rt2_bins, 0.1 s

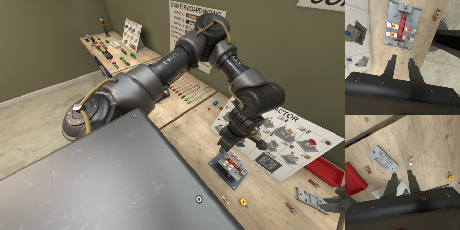R 532 -284 133, 0 0 -100, -99 17 0, 25. L 406 71 160, 0 -5 -100, -100 1 0, 30. Base. Head 51 51. Camera 98 59 652, 39 48 -78, 78 -63 0

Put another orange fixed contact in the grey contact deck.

0 138 126 124 127 127 101 196 133 145 130 130 127 128 185 128 128 128 128 128
